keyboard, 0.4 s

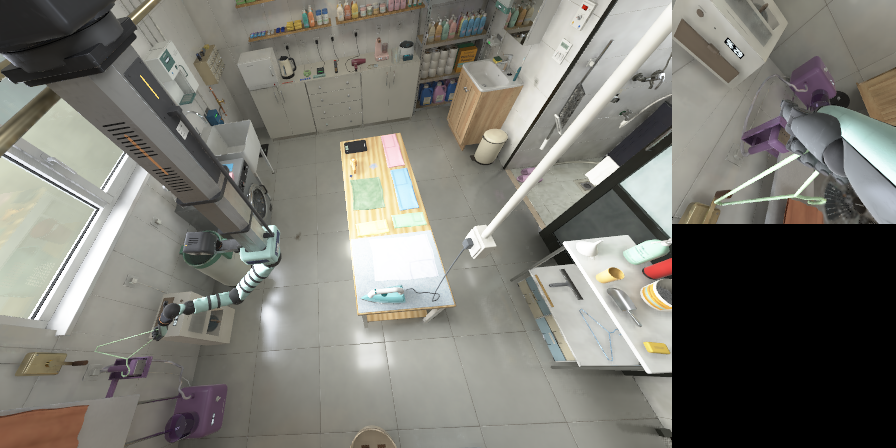R -1210 1231 161, -93 -6 -35, 2 98 -21, 0, tips 55 100 78, 22 54 76, 5 52 80, -12 52 76, -29 49 70. Base. Camera 2382, -12 84 52, 99 14 0

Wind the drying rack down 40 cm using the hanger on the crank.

> f11
